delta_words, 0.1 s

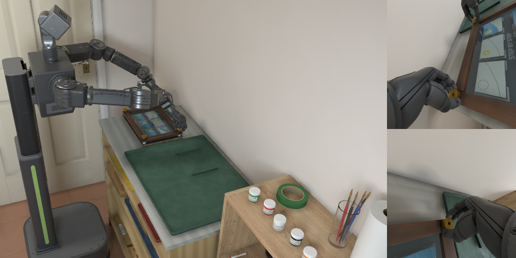R -13 1102 1797, 0 100 0, 96 0 -27, 19, tips 12 22 104, 20 54 106, 5 54 105, -8 35 49, -18 35 44. L -152 1102 2074, -1 100 1, -96 -2 27, 17, tips 13 -24 104, 20 -52 105, 5 -54 104, -8 -36 48, -18 -34 43. Base. Camera 2000, 3 52 85, 100 -6 0

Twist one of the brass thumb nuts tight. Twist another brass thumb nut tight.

R left 1 cw 25 close 16t504518495i499491497m500493498r500500500l501500500 L away 2 tipnear 1 cw 25 close 15t500477492i498510497m500509497r500501500l500499499 B500500500
